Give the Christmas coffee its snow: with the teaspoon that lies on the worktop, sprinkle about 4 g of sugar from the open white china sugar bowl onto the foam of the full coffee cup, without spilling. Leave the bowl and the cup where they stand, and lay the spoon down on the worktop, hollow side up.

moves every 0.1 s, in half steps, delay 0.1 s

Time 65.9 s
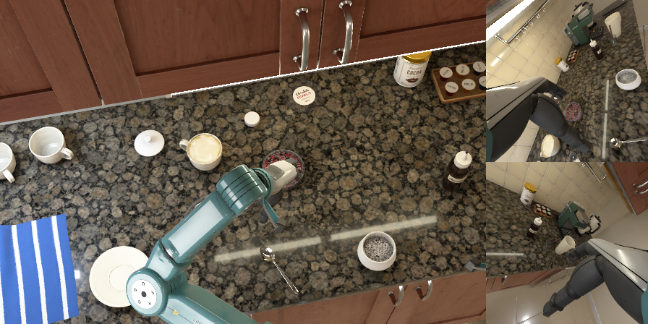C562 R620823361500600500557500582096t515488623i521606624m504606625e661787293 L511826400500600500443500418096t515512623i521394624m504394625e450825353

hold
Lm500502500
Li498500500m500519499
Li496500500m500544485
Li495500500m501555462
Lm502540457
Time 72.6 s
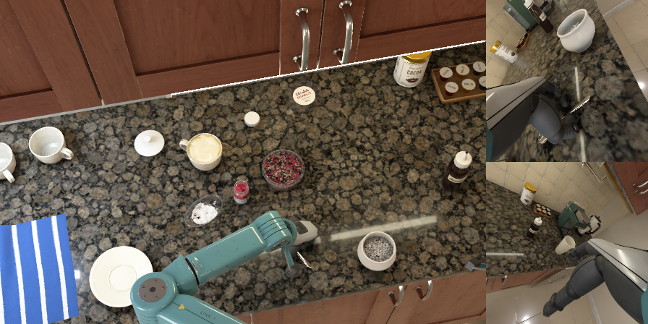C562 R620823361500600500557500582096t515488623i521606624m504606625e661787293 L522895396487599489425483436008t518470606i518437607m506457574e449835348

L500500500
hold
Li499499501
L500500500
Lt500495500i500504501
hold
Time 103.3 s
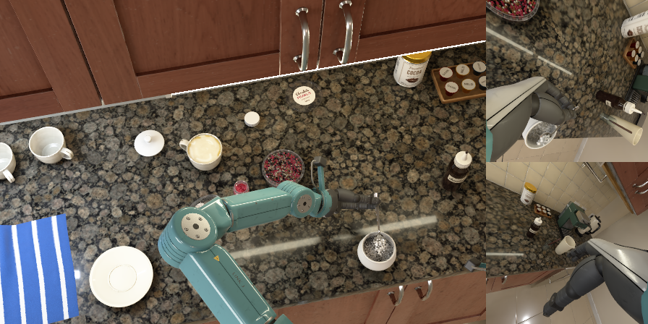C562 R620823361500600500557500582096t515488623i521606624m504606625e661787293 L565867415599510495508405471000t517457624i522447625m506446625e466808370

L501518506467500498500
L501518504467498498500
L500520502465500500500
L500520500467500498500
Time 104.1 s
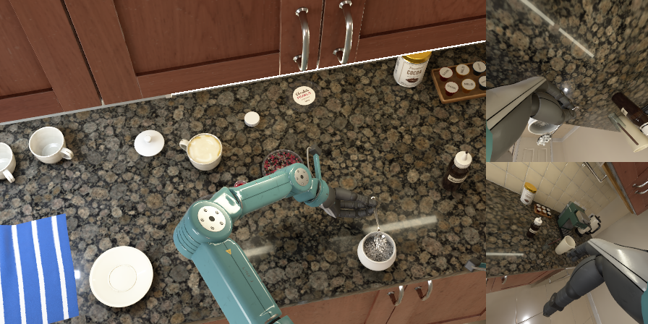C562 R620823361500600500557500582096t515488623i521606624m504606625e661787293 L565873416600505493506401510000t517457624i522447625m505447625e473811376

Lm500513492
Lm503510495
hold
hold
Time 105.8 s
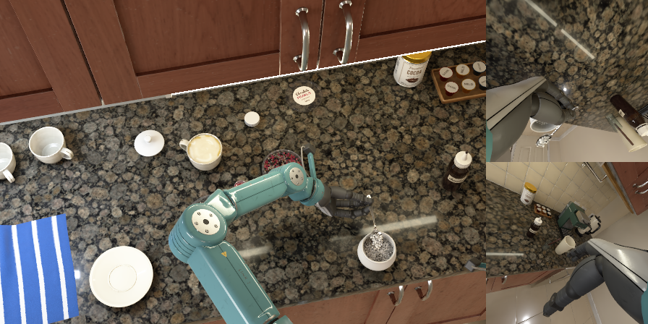C562 R620823361500600500557500582096t515488623i521606624m504606625e661787293 L560871417600506498506401510000t516457624i522447625m504447625e467811372

L447468516500482500500
L445466515500482500500
L443470515500480500500
L443472515500480498500
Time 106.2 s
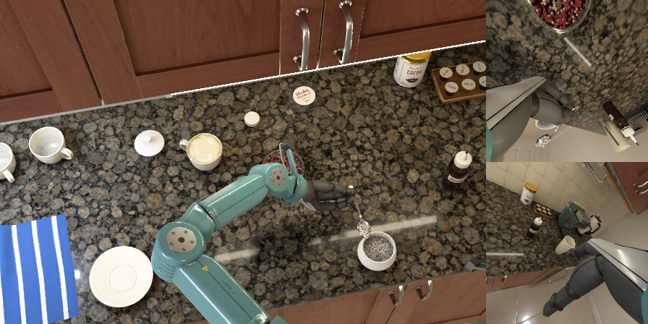C562 R620823361500600500557500582096t515488623i521606624m504606625e661787293 L550865421599506509505401511000t516457624i522447625m504447625e459815365

L440476518502478499500t504464480
L436480519502478500500
L434482519500478500500
L436484519500478500500
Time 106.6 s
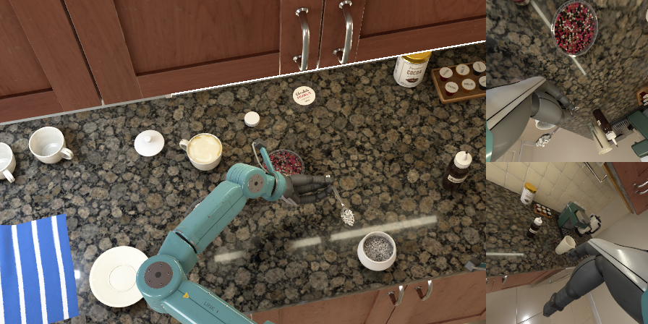C562 R620823361500600500557500582096t515488623i521606624m504606625e661787293 L537859425597505525502401510000t516457624i522447625m504447625e452831354

L436488519500478500500
L436488519502478500500
L436490519502478500500
L436492519500476500500
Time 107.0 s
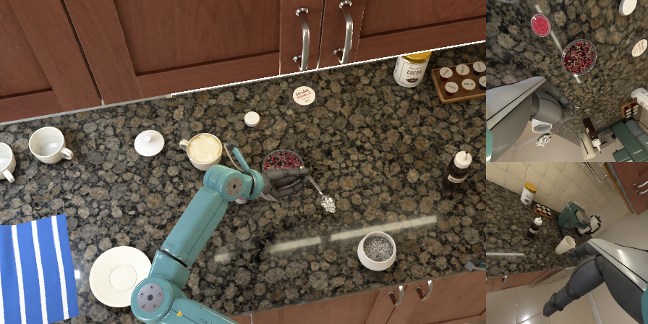C562 R620823361500600500557500582096t515488623i521606624m504606625e661787293 L521856430591505542501400510000t516457624i522447625m504447625e449840346

L436494519500476500500e491510477
L436494519500478500500
L436496519502478500500
L436496519502476500500
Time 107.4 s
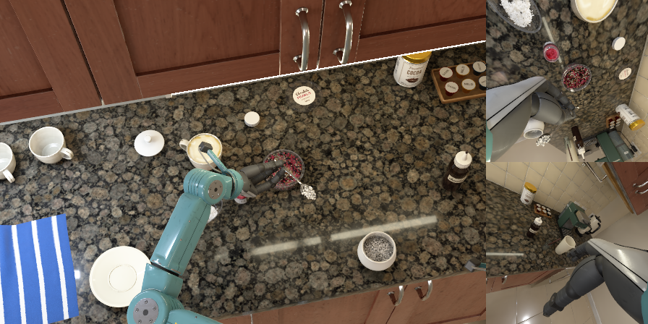C562 R620824361500600500557500582096t515488623i521606624m504606625e661787293 L507855434583505556499400510000t516457624i522447625m504447625e448843341

L436498519500476500500
L436500519500478500500
L435502521500478500500
L435502521500476500500
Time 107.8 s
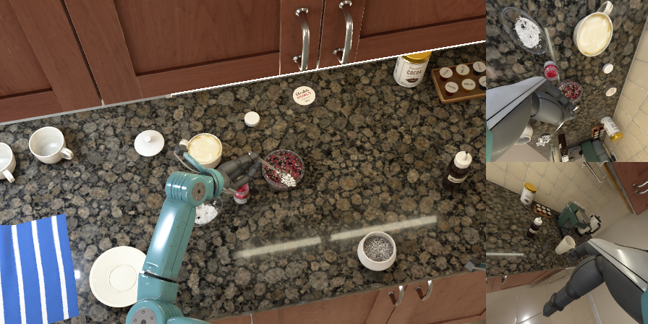C562 R620823361500600500557500582096t515488623i521606624m504606625e661787293 L493855439572505569498400509000t516457624i522447625m504447625e448844338

L436504519502476500500
L436506519502478500500e496498491
L438508520500478500500
L437508522500476500500
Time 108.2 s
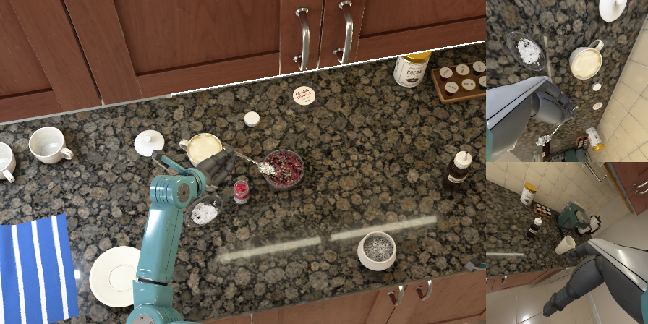C562 R620823361500600500557500582096t515488623i521606624m504606625e661787293 L479856444560504580497400508000t516457624i522447625m504447625e447844337

L438510520500476500500
L439512520502478500500
L439514520502478500500
L441518521500478500500
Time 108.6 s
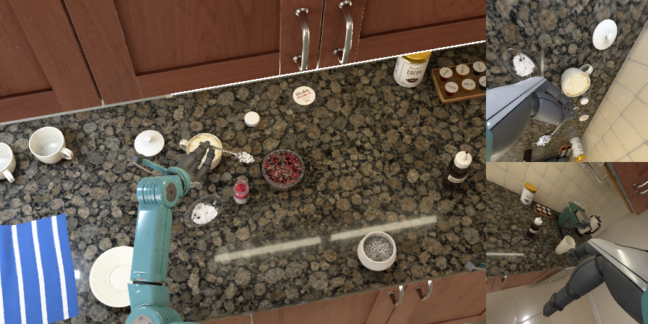C562 R620823361500600500557500582096t515488623i521606624m504606625e661787293 L465858448546504589495400507000t516457624i522447625m504447625e447845337

L444520519500480500500
L444524517500480502500e499492506
L444526517500480502500
L446528518500480500500
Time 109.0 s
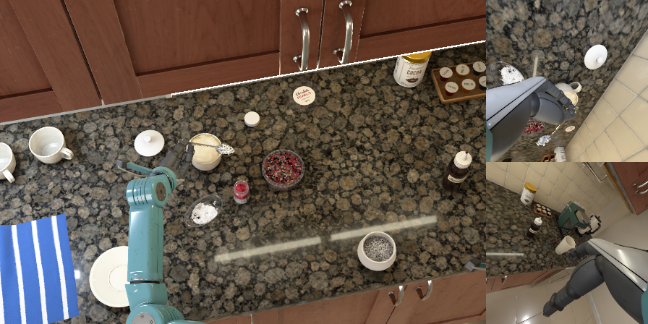C562 R620824361500600500557500582096t515488623i521606624m504606625e661787293 L453863452532504594495400506000t516457624i522447625m504447625e447844338

L453528517500482500500
L457526514500484500500
L464520512500486500500
L471518509500488500500
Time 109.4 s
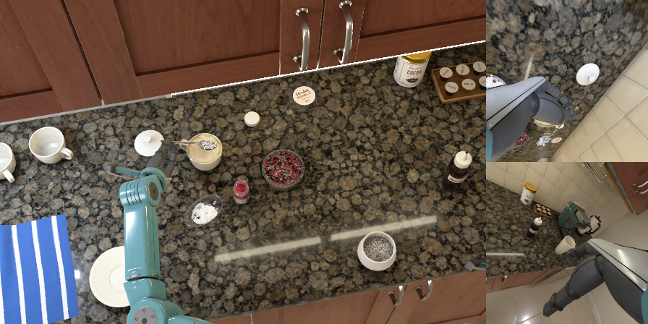C562 R620823361500600500557500582096t515488623i521606624m504606625e661787293 L444868456522504597494400505000t516457624i522447625m504447625e448844340

L480512507
L488506505500496500500
L495504503
Lt503465479m501513492
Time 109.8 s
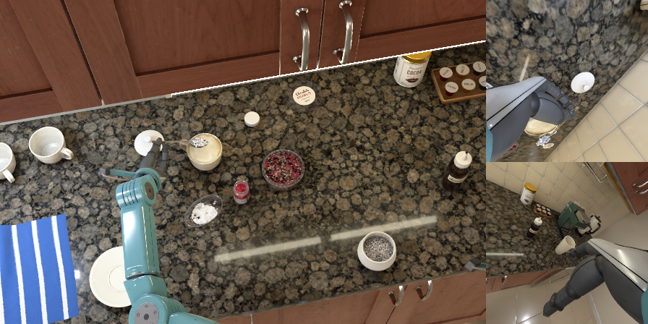C562 R620823361500600500557500582096t515488623i521606624m504606625e661787293 L439871457516504599494400505000t516457624i522447625m504447625e449844342

hold
hold
L502502500
L503504503500500502500
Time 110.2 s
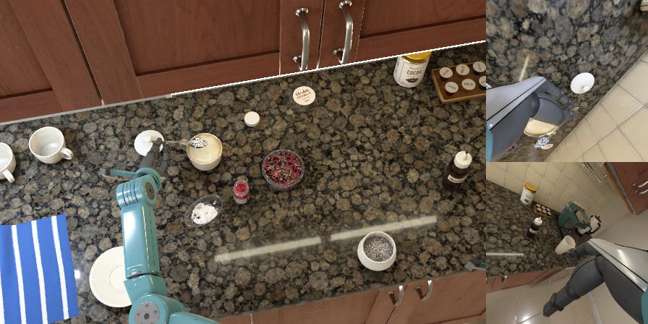C562 R620823361500600500557500582096t515488623i521606624m504606625e661787293 L438871457516504599494400505000t515457624i522447625m501447624e449844342

L503500505499500506500
L502494507499500512500
L501486502497500520500
L502478500497498528500t503465480i497525486m504513493
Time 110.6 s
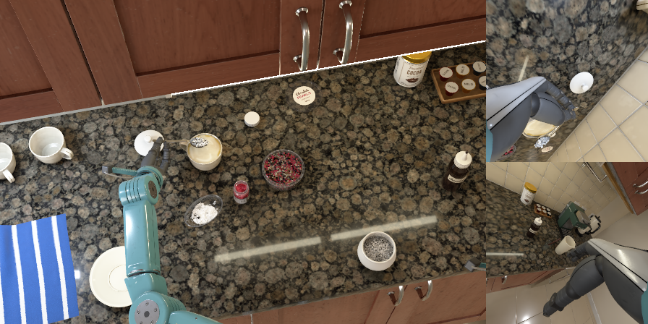C562 R620823361500600500557500582096t515488623i521606624m504606625e661787293 L439870458516506599500400506000t515457624i522447625m501447624e449842342

L504470501496498532500
L504470501496498532500
L504472499497498530500
L506474499497498530500e503506503
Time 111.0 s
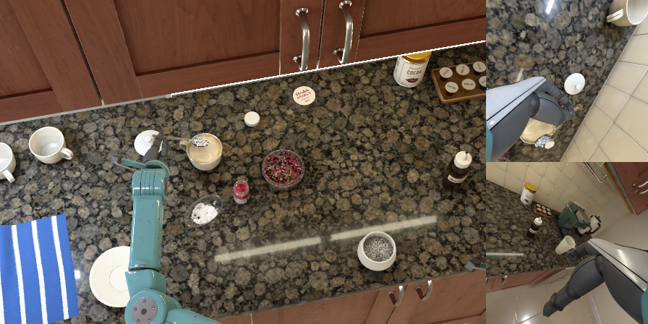C562 R620823361500600500557500582096t515488623i521606624m504606625e661787293 L440865458512511599523403508000t515457624i522447625m502447625e447838342

L506474499497498528500e511522507
L504478499496496524500e514528510
L504480499497496522500e513522514
L506480499497496522500e512518511
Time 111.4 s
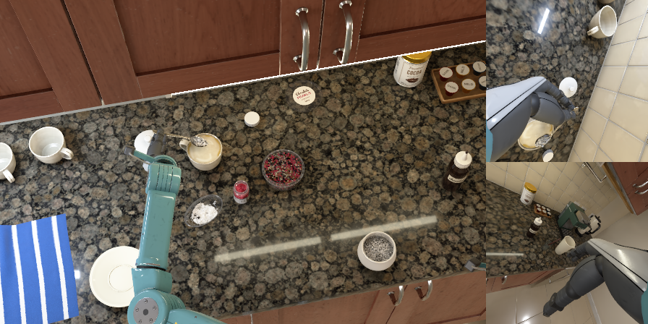C562 R620824361500600500557500582096t515488623i521606624m504606625e661787293 L440860458508516598541410512000t515457624i522447625m502447625e450843344

L508480500496496524500e512514511
L506480499496496524500e510510511
L506482499497496522500e510508511
L508482500497496522500e510506511
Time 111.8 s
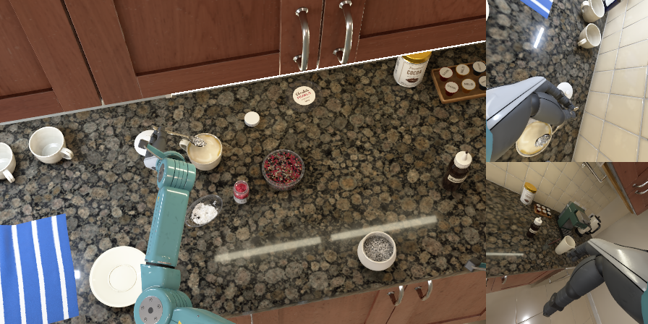C562 R620824361500600500557500582096t515488623i521606624m504606625e661787293 L441856458502520598555418515000t515457624i522447625m502447625e452845347

L510482500499496522500m504514492e508504510
L513484499496496524500e507502512
L515484499496496524500e509504513
L516482500496494526500e513504515
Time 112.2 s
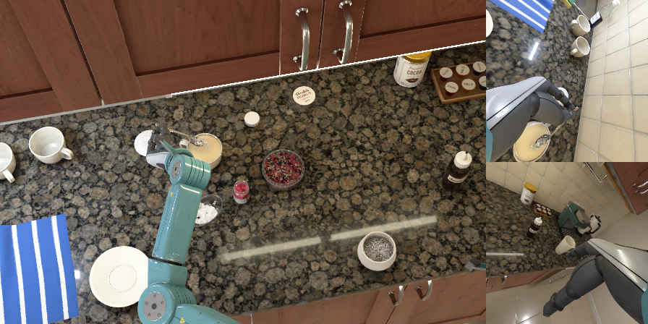C562 R620824361500600500557500582096t515488623i521606624m504606625e661787293 L444852458496522598568429519000t515457624i522447625m501447625e454846349

L519484498498492526500e516506520
L523482499497492528500e518508521
L525484500497492528500e518506521
L525486500498492526500t502465480i498526485m504515491e516502520
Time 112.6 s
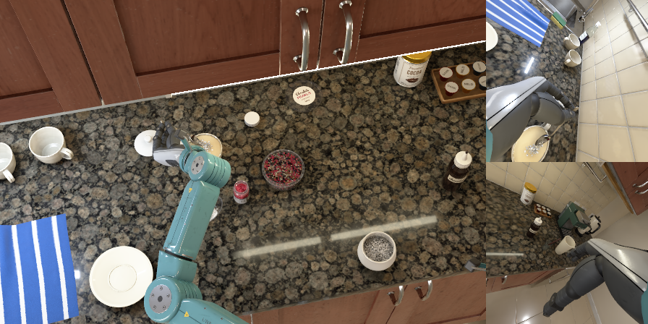C562 R620824361500600500557500582096t515488623i521606624m504606625e661787293 L447849458486522596579444524000t515457624i522447625m501447625e457847353

L519490498497494520500e511500515
L511494498499496512500e508500510
L504496499i499525486m501513493e505502505
L502500500500500502500
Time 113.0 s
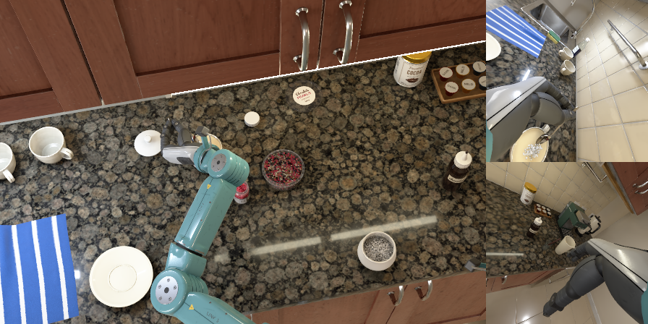C562 R620823361500600500557500582096t515488623i521606624m504606625e661787293 L451847457479521596585455528000t515457624i520447625m505447625e459847356

hold
hold
hold
hold
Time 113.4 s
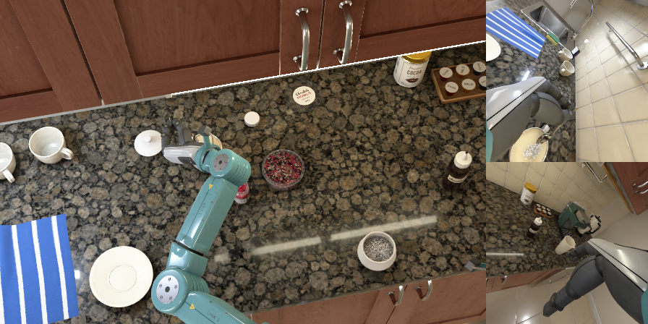C562 R620823361500600500557500582096t515488623i521606624m504606625e661787293 L451847457479521595585456528000t515457624i520447625m504447625e459847356

hold
hold
hold
hold
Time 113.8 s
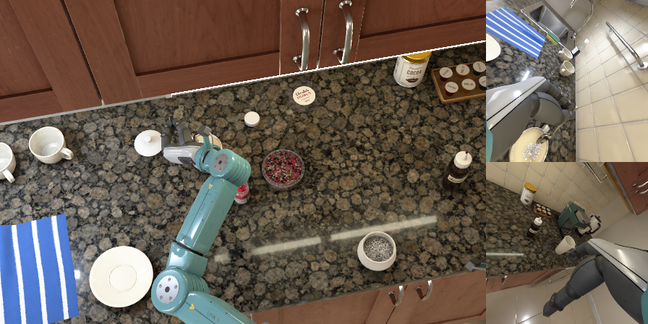C562 R620823361500600500557500582096t515488623i521606624m504606625e661787293 L451847457479521595585456528000t515457624i520447625m504447625e459847356

hold
hold
hold
hold
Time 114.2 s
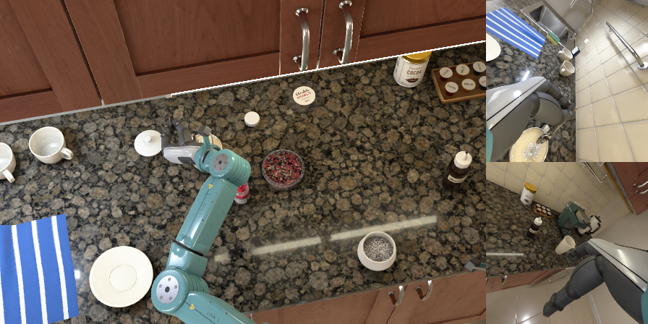C562 R620823361500600500557500582096t515488623i521606624m504606625e661787293 L451847457479521595585456528000t515457624i520447625m504447625e459847356

hold
hold
hold
hold
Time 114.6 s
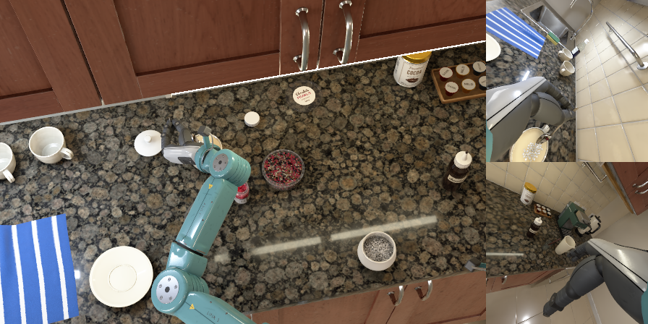C562 R620823361500600500557500582096t515488623i521606624m504606625e661787293 L451847457479521595585456528000t515457624i520447625m504447625e459847356

hold
hold
hold
hold
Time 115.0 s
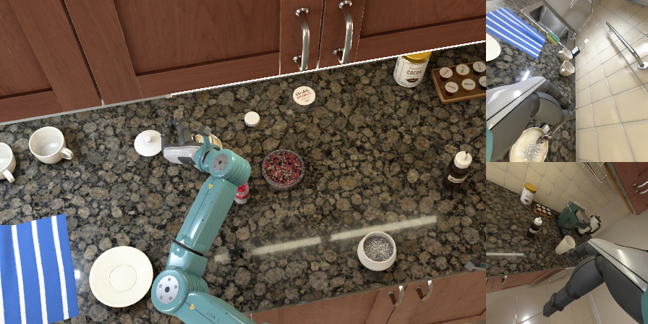C562 R620823361500600500557500582096t515488623i521606624m504606625e661787293 L451847457479521595585456528000t515457624i520447625m504447625e459847356

hold
Le506510501
Le526540504
Le550566508
